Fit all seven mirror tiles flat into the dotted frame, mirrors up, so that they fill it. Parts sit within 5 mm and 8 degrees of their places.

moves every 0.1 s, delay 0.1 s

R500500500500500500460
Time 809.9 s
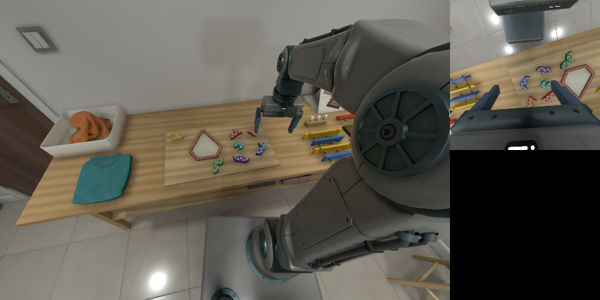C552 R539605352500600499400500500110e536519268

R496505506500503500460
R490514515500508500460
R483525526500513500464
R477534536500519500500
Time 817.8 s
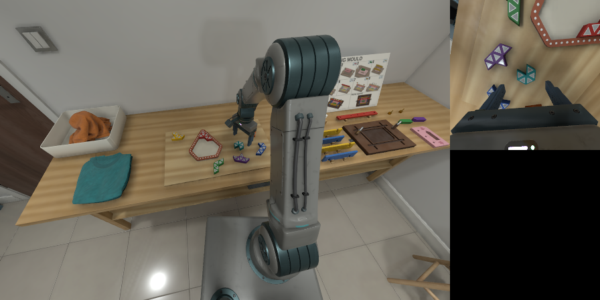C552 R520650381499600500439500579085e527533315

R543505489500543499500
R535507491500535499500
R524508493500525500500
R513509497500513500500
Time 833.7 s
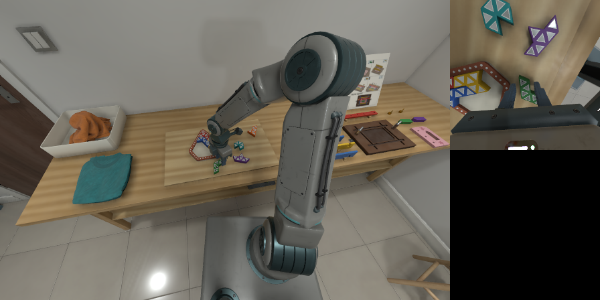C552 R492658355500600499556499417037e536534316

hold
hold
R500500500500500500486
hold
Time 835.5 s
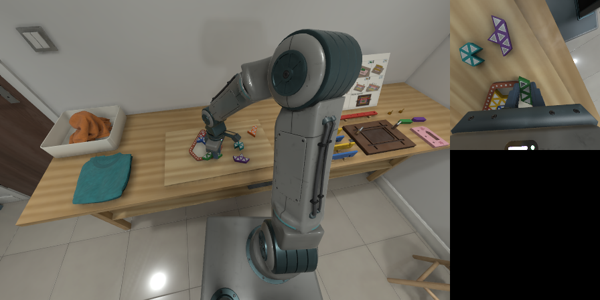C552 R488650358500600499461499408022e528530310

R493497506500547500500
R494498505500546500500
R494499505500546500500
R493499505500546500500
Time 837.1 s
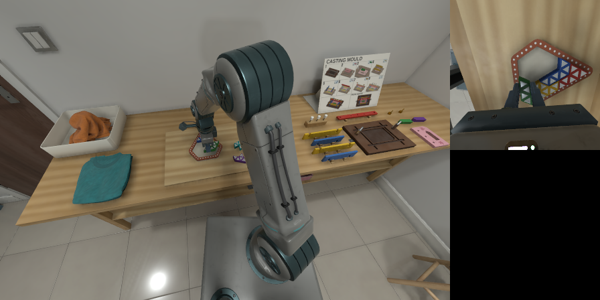C552 R477651367500600500479500598022e507534308

R500502500
R500500500
R500500500499500500500
hold
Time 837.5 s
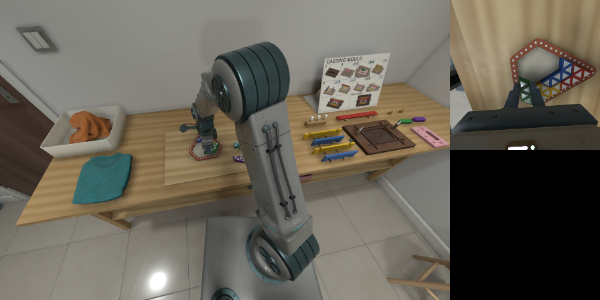C552 R477653367500600500480500598022e506535309

hold
R500500500
R500502500
R500508500
R500513499
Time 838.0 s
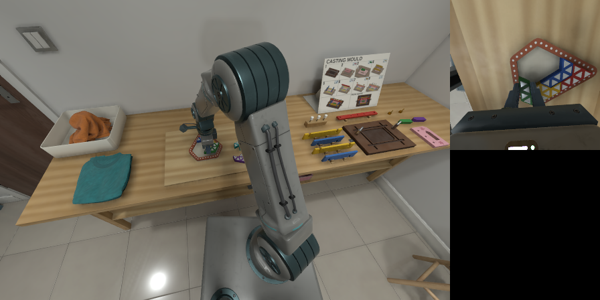C552 R477653367500600499480501598022e506535309

R500512499
R501507499
R501504499500499500500e503501503
R501502499
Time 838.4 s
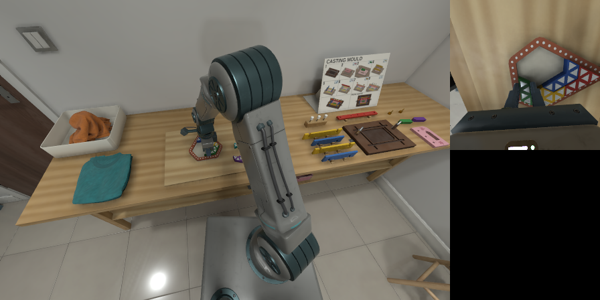C552 R477658367500600499480501598022e505537311

R501501500
hold
hold
R500500500500500500510
R500500500500500500505
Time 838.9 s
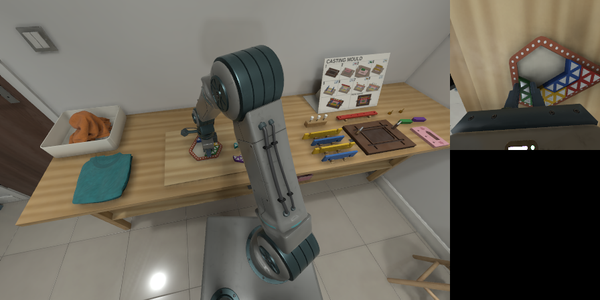C552 R477658366500600499479501598022e506537312

hold
hold
R500494500
R501484500
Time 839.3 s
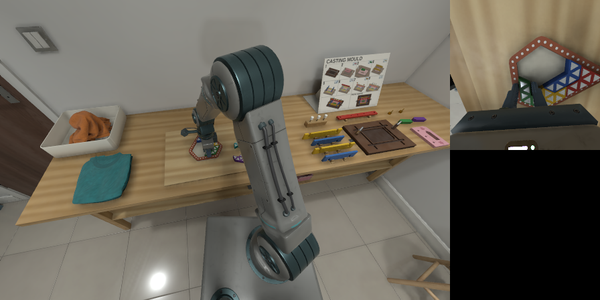C552 R477659366500600499479501598027e506537312

R508479503500498500500
R519482507500494500500
R533488512500490500534
R547493517500485500500
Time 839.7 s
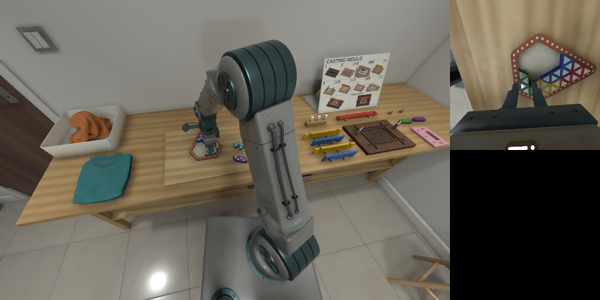C552 R481651368500600499475501597027e510534309

R556498520500483500500
R558503521500482500500
R551507518500484500500
R539511514500487500500
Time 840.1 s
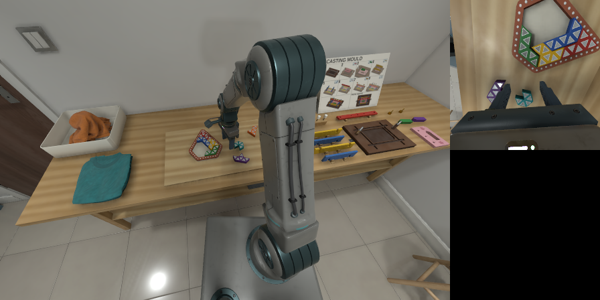C552 R503650376500600499452500588061e520533313

R524512509500492499500
R510510504
R502506501
hold
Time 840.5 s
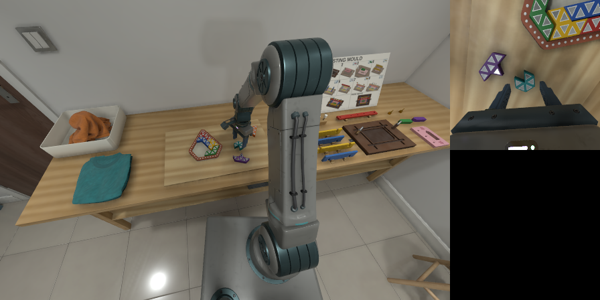C552 R515655380500600499441501581061e525535318

R500501500
hold
hold
R500504499500500501500
R500508499
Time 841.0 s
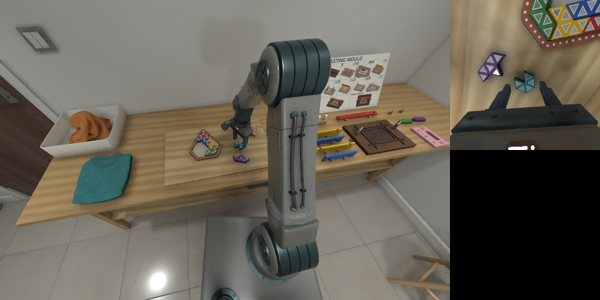C552 R515656381500600499441501581061e525535318

R500510500
R500510500500499500496
R500507500
R500503500
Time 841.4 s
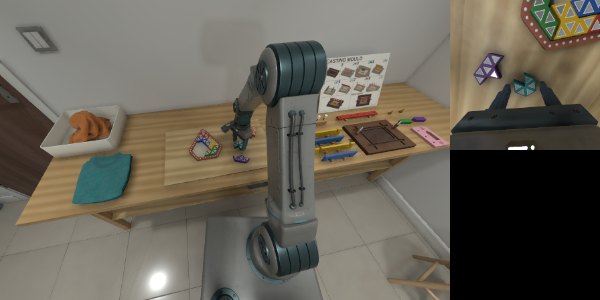C552 R515659380499600499441500581058e525537320

hold
R500500500500500500486
hold
hold
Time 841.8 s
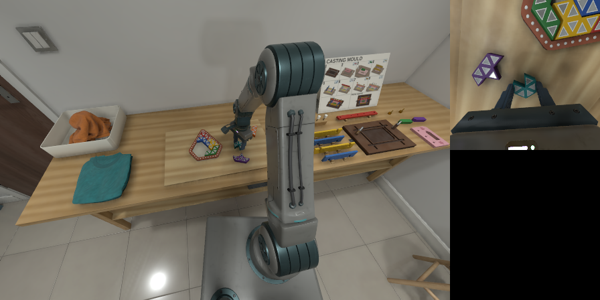C552 R515660380499600499441500581047e525537321

hold
R500487500500500500495
R499475500500498500500
R494478498500489500500
R486489497500478500500
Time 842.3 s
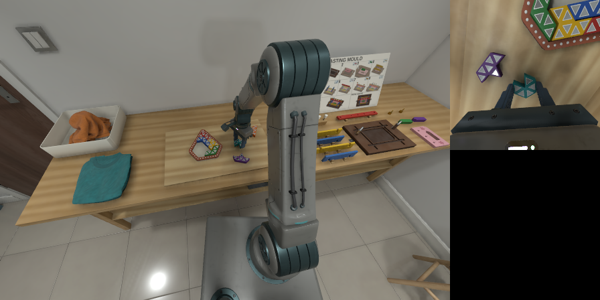C552 R515657380499600499440500580046e525535318

R478494495500465500500
R472494493500454500500
R469495492500449500500
R468496492500449500500
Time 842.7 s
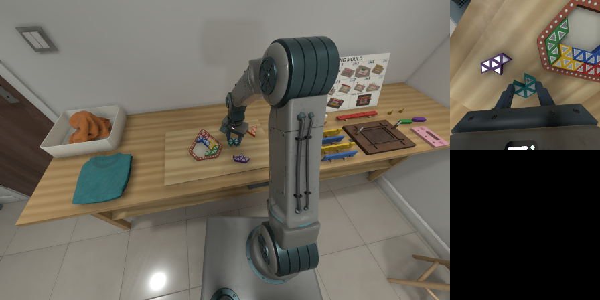C552 R506651378499600499409500541046e526534316

R468496492500449500500
R468497492500449500500
R469498492500449500500
R469498491500449500500
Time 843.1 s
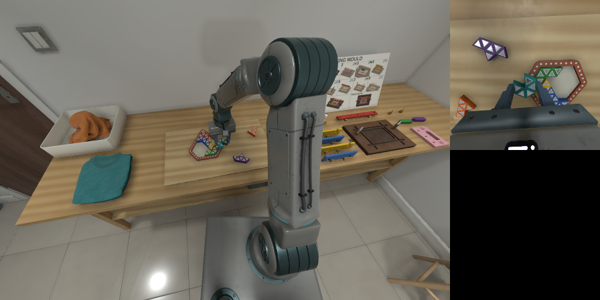C552 R492649375500600499406500465046e525534316

R469499491500449500500e502505509
R469500492500449500500
R469500492500450501500
R470501492500451501500
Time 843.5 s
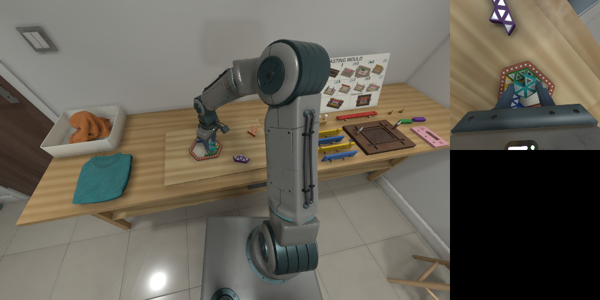C552 R478649371501600499458499409046e525537320

R476502494500460500500
R483504496500471500500
R491508497500485500500
R497510499
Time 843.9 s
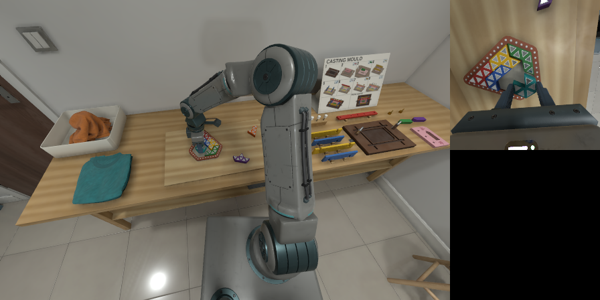C552 R468650368500600499513499401046e524540324

R500507500
R500502500500500500500
hold
hold
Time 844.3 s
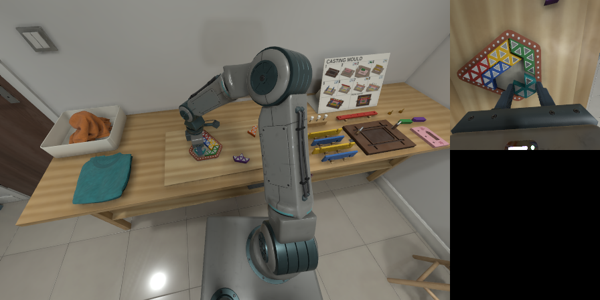C552 R467653368501600499521499402046e523541326

R501501500
R501503500
R500508500
R500513499
R500511499
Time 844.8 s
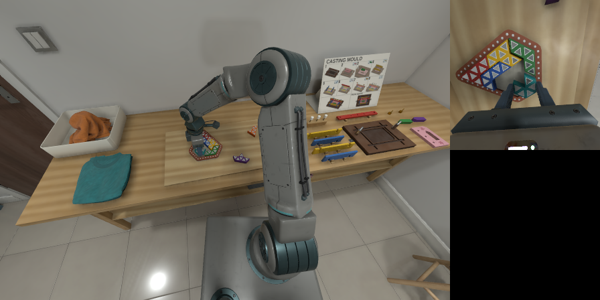C552 R467655368501600499522499402046e523542327

R500507498500499500500
R500504498
hold
R500501500
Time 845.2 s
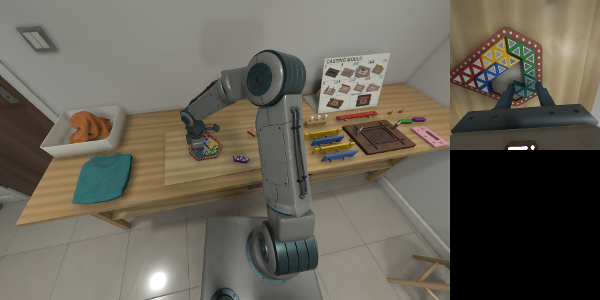C552 R467658367501600499522499403046e522543328

hold
hold
hold
R500500500500500500510
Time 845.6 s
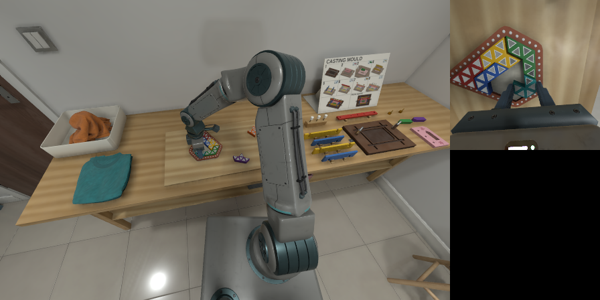C552 R467659367501600499522499403046e522544328

R500500500500500500505
hold
hold
R500494500
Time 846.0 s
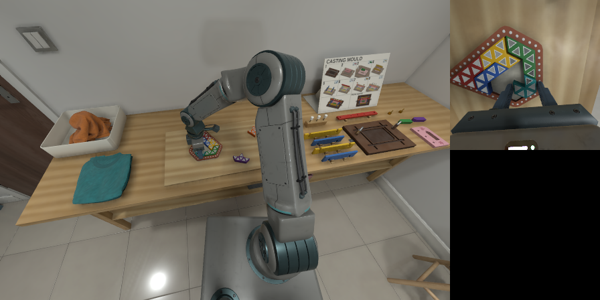C552 R467659367501600499522499403051e522544328

R500483499
R507478498500498500500
R520482498500494500500
R535489496500488500510
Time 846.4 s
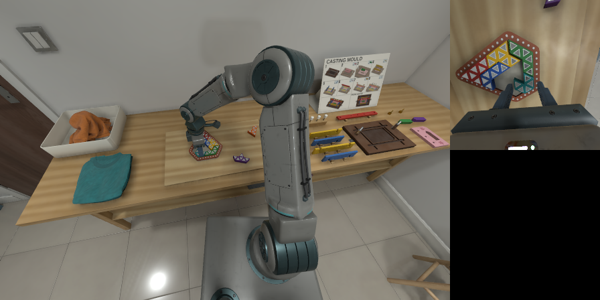C552 R469652367501600499525499403051e524541325

R550493494500483500500
R558496492500480500500
R561499492500479500500
R561502492500479500500
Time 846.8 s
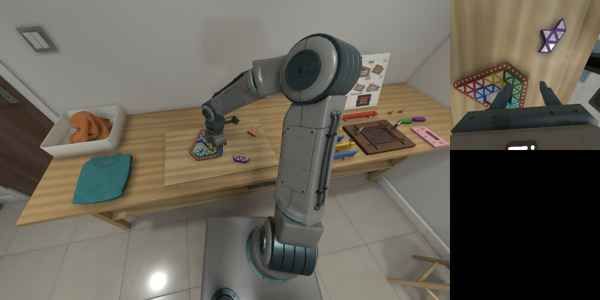C552 R487649364500600499546499411061e536535318

R561504492500480500500
R554507493499482500500
R541510494499486500500
R525511496500491500500
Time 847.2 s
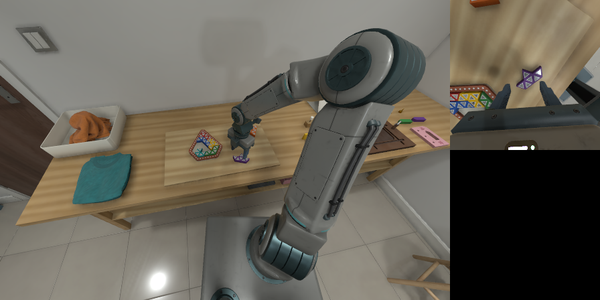C552 R515652361500600499572499430061e550531310

R511510499
R502507500
hold
hold
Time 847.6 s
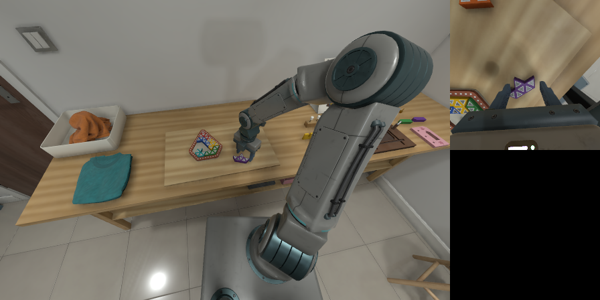C552 R519655360500600499575500434061e553532310

hold
hold
R500504500
R500508500
R500510500500499500500
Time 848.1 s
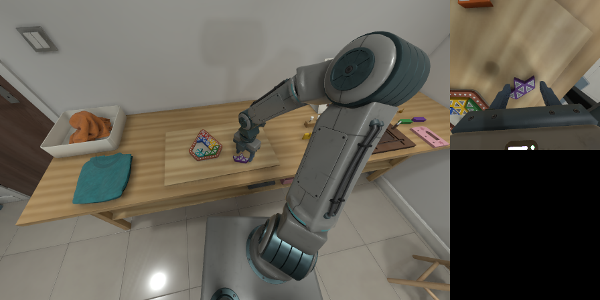C552 R519657360500600499575500434061e553532311

R500510500500499499496
R500507500
R500503500500500500500
hold
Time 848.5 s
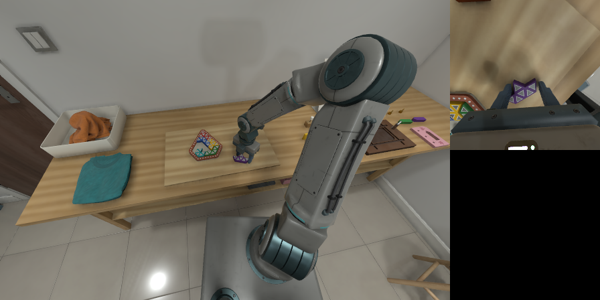C552 R519660360500600499576499435057e553534314

R500500500
R500500500500500500486
R500500500
hold
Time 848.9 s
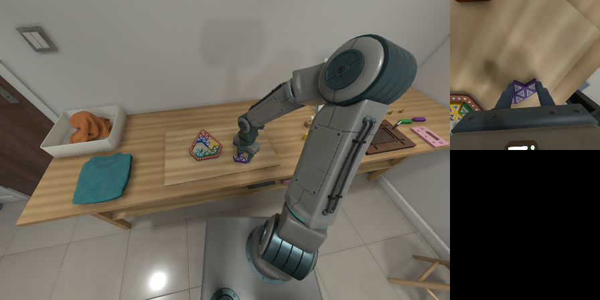C552 R519660360500600499576499435047e553534314

hold
R500487500500500500495
R498475500500501500500e502491482
R489478502500509500500
R477487505500520500500
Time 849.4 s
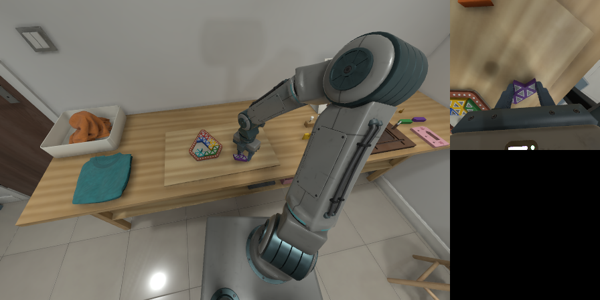C552 R519655360500600499575499434046e553532310

R462492509500531500500
R452493511500540500500
R448495512500544500500
R447496512500544500500
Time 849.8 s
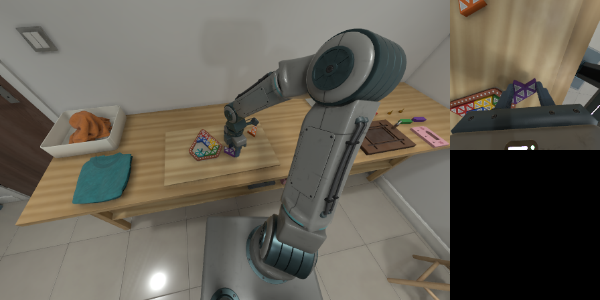C552 R504650364501600499540499408046e544532313

R448497512500544501500
R448498512500545501500
R448499512500545500500
R449500511500544500500
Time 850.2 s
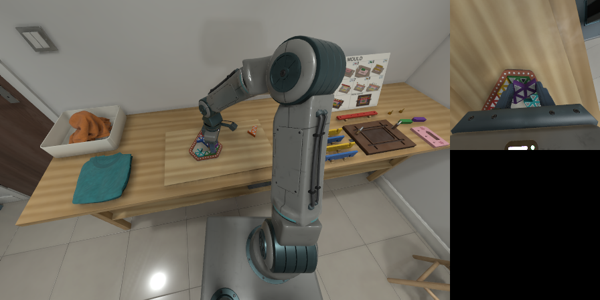C552 R481649369500600498474498403046e528536319

R459502509501536500500
R471504507501525500500
R485508504500514501500
R496510501
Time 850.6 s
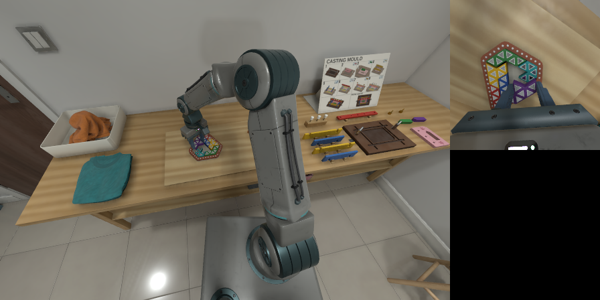C552 R463650373501600499428500430046e515541323

R501507500
hold
hold
hold
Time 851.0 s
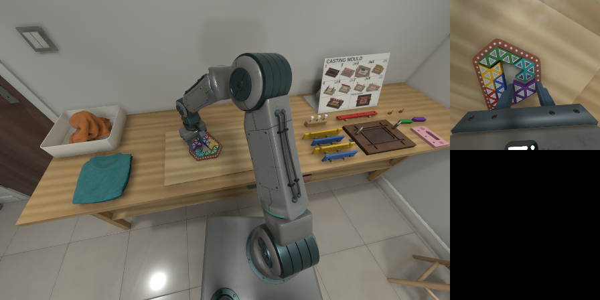C552 R462653373500600498425499434046e514542324

R500500499
R500502500
R500503500
R500505500
R500507500
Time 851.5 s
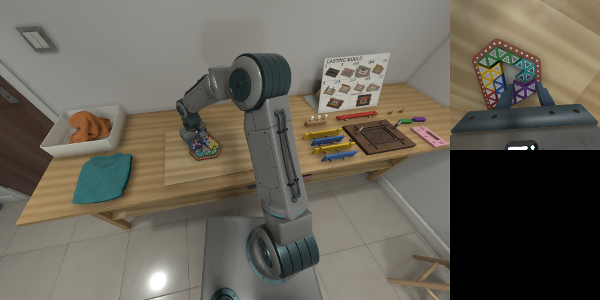C552 R462654373500600498425499433046e513543324

R500509500
R500508499500499500500
R500506499500498500500
R500504499
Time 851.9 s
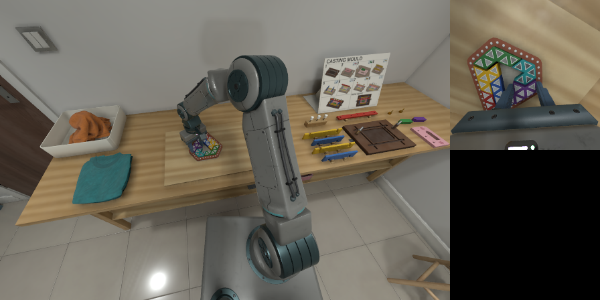C552 R462657373500600498426499433046e513544326

R500502500
hold
R500500500
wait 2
R500500500500500500510
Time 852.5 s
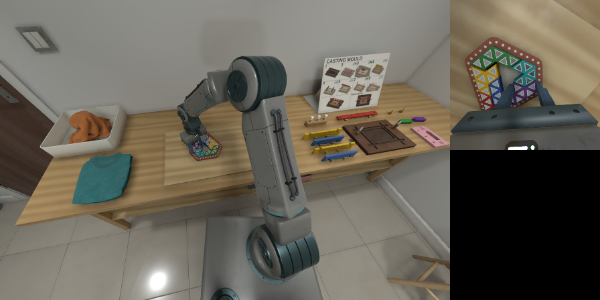C552 R462659373500600498427499432046e512544326

R500500500500500500505
hold
hold
R500494500
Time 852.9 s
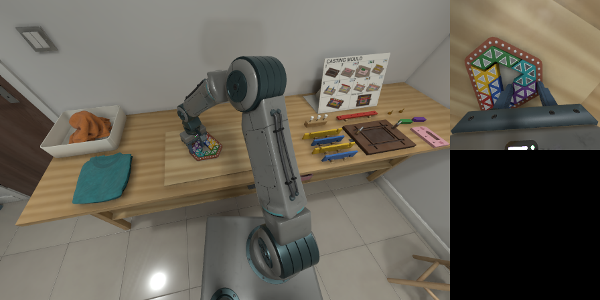C552 R462659373500600498427499432051e512545326

R500483500
R507479503500502500500
R518484509500507500500
R533490516500513500486
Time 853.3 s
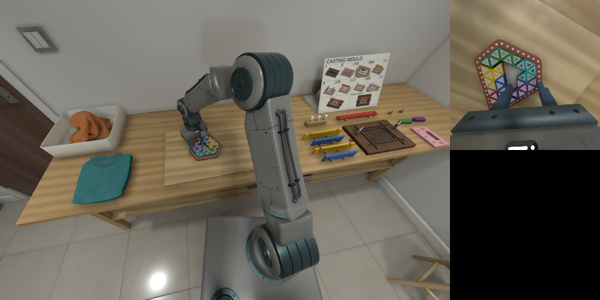C552 R464652374500600499425499434051e514542324

R548494523500518500500
R556496527500520500500
R558498528500521499500
R558498528500521499500
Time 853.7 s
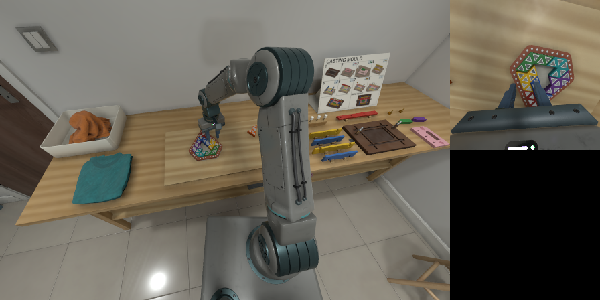C552 R485650384499600499410499457037e522540324

R558499528500521500500
R558501528500522500500
R557503528500522499500
R557504528500521499500
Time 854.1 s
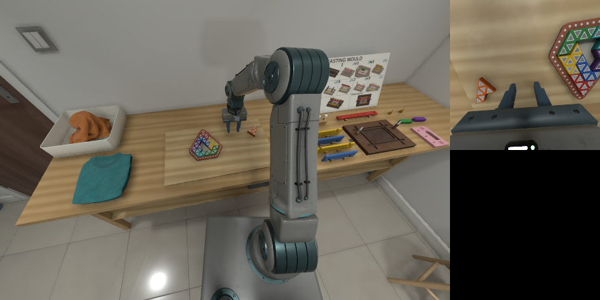C552 R510650397500600498401499488037e531541327

R558504528501521500500e522513515
R551506524501519500500e521513514
R539508518500514499500
R523509512500509499500
